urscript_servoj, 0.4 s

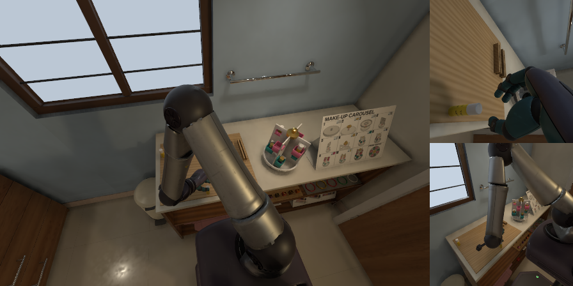R joints -31 50 20 123 101 -71 -43, 357 100 113, -9 -50 -86, 88 -44 17, 32, tips 15 23 124, 24 70 125, 6 70 125, -10 40 66, -21 39 59. Torso joints 794. Base. Head -11 52. Camera 16 141 853, 60 -12 -79, -20 -98 0
servoj([-0.5337, 0.8760, 0.3545, 2.1446, 1.7619, -1.2357, -0.7466])
rq_move(171)
set_thumb([0.015, 0.023, 0.124])
set_index([0.024, 0.070, 0.125])
set_middle([0.006, 0.070, 0.125])
set_ring([-0.010, 0.040, 0.066])
set_little([-0.021, 0.039, 0.059])
set_torso([0.794])
set_base([0.000, 0.000, 0.0000])
set_head([-0.1988, 0.9076])

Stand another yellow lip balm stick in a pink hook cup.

servoj([-0.5650, 0.9052, 0.3523, 2.1273, 1.7316, -1.2495, -0.7466])
set_little([-0.022, 0.039, 0.060])
set_base([0.000, 0.000, -0.0002])
set_head([-0.1960, 0.9082])
